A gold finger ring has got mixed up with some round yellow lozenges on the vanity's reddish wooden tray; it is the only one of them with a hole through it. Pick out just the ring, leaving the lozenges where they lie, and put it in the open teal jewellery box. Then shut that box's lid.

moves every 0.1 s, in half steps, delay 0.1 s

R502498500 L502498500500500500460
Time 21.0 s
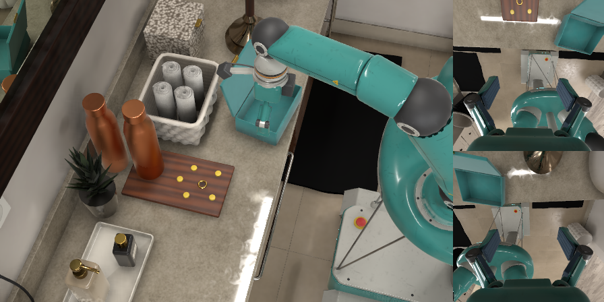C558 R535769537500600500527500596096e606706527 L509766438500600500527500596096e568705397

L494508501500502500460
L482524500500504500460
L466544500500506500460
L452562500500508502463
L444576501500508502500
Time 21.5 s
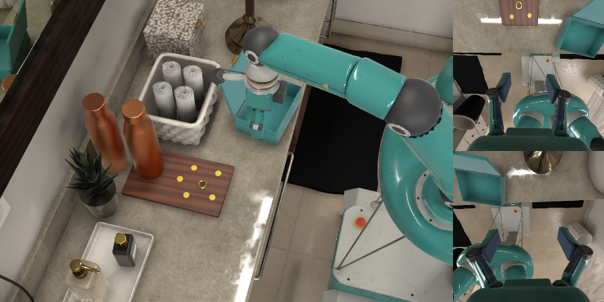C558 R535769537500600500527500596096e606706527 L504773438500600500530500595054e565707398

L440580502500508502500
L438582502500510502500
L439582500500510502500
L439582500500508502500
L440582502500508502500
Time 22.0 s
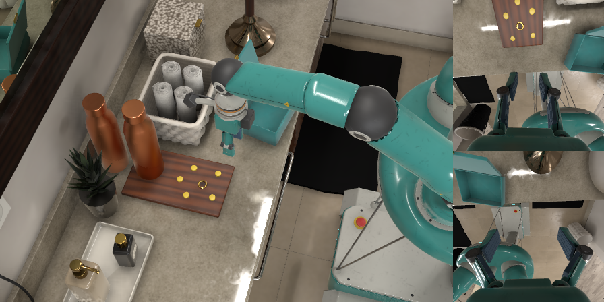C558 R535769537500600500527500596096e606706527 L486798438500600500538500592039e547721404

L442584503502508502500
L444586501502510502500
L446584501501510504500
L452578502
L464564503500504502500
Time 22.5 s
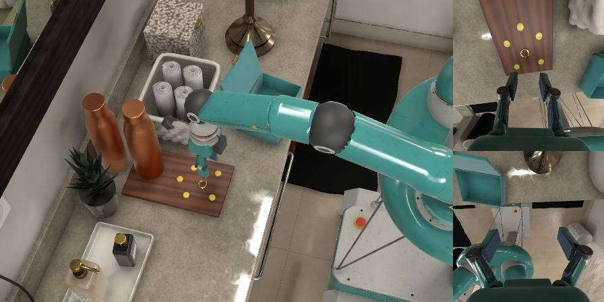C558 R535769537500600500527500596096e606706527 L473819439499600501545500589039e536736408

L476546501
L488524500
L496508501
hold
hold
